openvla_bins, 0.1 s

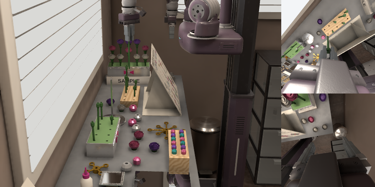R 192 -363 2290, 0 94 35, 6 -35 94, 94. L -55 -272 1814, 1 93 36, 79 -23 57, 14. Base. Camera 741, 0 -94 -35

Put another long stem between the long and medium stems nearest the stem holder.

128 128 128 128 128 128 255 122 131 111 128 119 124 1 128 128 128
